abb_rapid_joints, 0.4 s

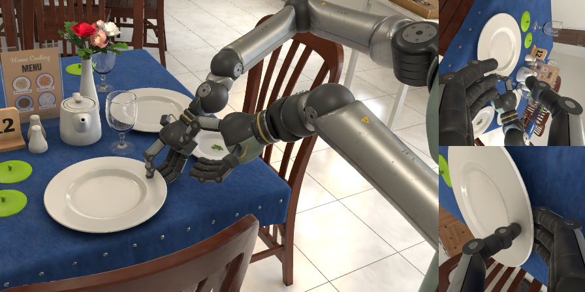R joints 63 87 -81 108 -31 -17 -83, 579 -481 36, 67 3 -75, -74 -5 -67, 0, tips 0 4 139, 23 20 145, 0 20 146, -23 20 145. L joints 78 -3 -70 87 -57 -40 -77, 575 -285 214, 52 -62 -59, 37 -46 81, 38, tips 0 28 145, 23 -27 146, 0 -27 146, -23 -27 146. Torso joints 619. Camera 964 398 731, -46 -71 -53, -87 49 9
T_ROB_R: MoveAbsJ [62.7,87.1,-81.1,108.2,-31.1,-17.0,-82.5], vmax, fine, tool0;
T_ROB_R: g_MoveTo 0.0;
T_ROB_R: Set_thumb [0.0,3.8,138.5];
T_ROB_R: Set_index [23.0,20.3,145.5];
T_ROB_R: Set_middle [0.0,20.5,145.5];
T_ROB_R: Set_ring [-23.0,19.9,145.3];
T_ROB_L: MoveAbsJ [77.7,-3.1,-69.8,87.0,-56.5,-40.3,-76.8], vmax, fine, tool0;
T_ROB_L: g_MoveTo 37.5;
T_ROB_L: Set_thumb [0.0,28.2,145.1];
T_ROB_L: Set_index [23.0,-27.4,146.2];
T_ROB_L: Set_middle [0.0,-27.0,146.4];
T_ROB_L: Set_ring [-23.0,-27.3,146.4];
Set_torso [619.1];

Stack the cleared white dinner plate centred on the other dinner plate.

T_ROB_R: MoveAbsJ [56.8,92.7,-85.5,113.5,-6.4,-18.8,-90.0], vmax, fine, tool0;
T_ROB_R: Set_thumb [0.0,21.7,126.9];
T_ROB_R: Set_index [23.0,4.9,140.4];
T_ROB_R: Set_middle [0.0,3.3,139.4];
T_ROB_R: Set_ring [-23.0,3.9,140.2];
T_ROB_L: MoveAbsJ [77.7,-3.1,-69.8,87.1,-56.5,-40.3,-76.7], vmax, fine, tool0;
T_ROB_L: g_MoveTo 37.6;
T_ROB_L: Set_thumb [0.0,28.4,145.2];
T_ROB_L: Set_index [23.0,-28.1,146.2];
T_ROB_L: Set_middle [0.0,-26.8,146.4];
T_ROB_L: Set_ring [-23.0,-28.0,146.4];
